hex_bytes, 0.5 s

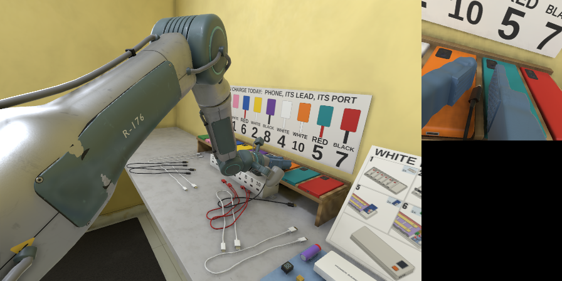R 289 285 702, 90 18 40, 41 -4 -91, 19. Base. Camera 426, 1 28 96, 100 -4 0

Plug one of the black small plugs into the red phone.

7887D483574F77D76BC91800800800
